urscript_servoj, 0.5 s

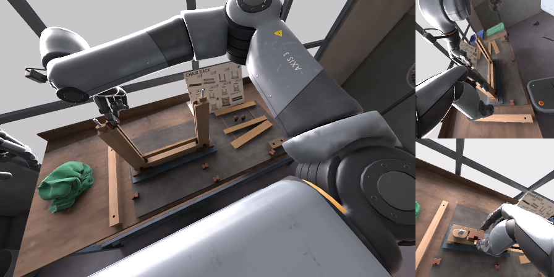R joints 105 29 -86 94 88 -80 107, 540 122 396, -28 17 -94, 90 -30 -32, 7, tips 17 29 123, 25 61 125, 6 45 64, -14 43 56. L joints 83 118 -73 124 140 -69 -44, 411 320 442, -13 1 -99, -40 91 6, 18, tips 17 -22 123, 26 -70 125, 6 -44 75, -13 -41 67. Torso joints 798. Base. Head -24 55. Camera 116 -29 742, 52 -23 -82, -41 -91 0
servoj([1.8327, 0.5129, -1.4997, 1.6421, 1.5436, -1.3912, 1.8721]) # right
rq_move(236) # right
set_thumb([0.017, 0.029, 0.123]) # right
set_index([0.025, 0.061, 0.125]) # right
set_middle([0.006, 0.045, 0.064]) # right
set_ring([-0.014, 0.043, 0.056]) # right
servoj([1.4508, 2.0607, -1.2803, 2.1699, 2.4408, -1.2101, -0.7657]) # left
rq_move(207) # left
set_thumb([0.017, -0.022, 0.123]) # left
set_index([0.026, -0.070, 0.125]) # left
set_middle([0.006, -0.044, 0.075]) # left
set_ring([-0.013, -0.041, 0.067]) # left
set_torso([0.798])
set_base([0.000, 0.000, 0.0000])
set_head([-0.4177, 0.9599])

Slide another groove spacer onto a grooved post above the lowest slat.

servoj([1.8158, 0.5255, -1.5125, 1.6740, 1.4780, -1.3362, 1.9122]) # right
rq_move(255) # right
set_thumb([0.023, 0.049, 0.117]) # right
set_index([0.023, 0.043, 0.117]) # right
set_ring([-0.013, 0.043, 0.056]) # right
servoj([1.4511, 2.0594, -1.2795, 2.1707, 2.4399, -1.2097, -0.7633]) # left
rq_move(206) # left
set_index([0.025, -0.069, 0.125]) # left
set_ring([-0.013, -0.041, 0.066]) # left
set_base([0.000, 0.000, -0.0001])
